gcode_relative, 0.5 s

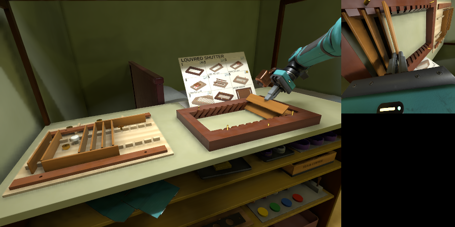R 715 -137 80, -18 68 -71, -19 68 71, 5. Base. Camera -43 322 346, 93 -2 -37, -4 -100 -7

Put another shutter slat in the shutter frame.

G91 G1 X-4.4 Y13.9 Z-13.1 A0.0 B0.0 C0.0 S0.0
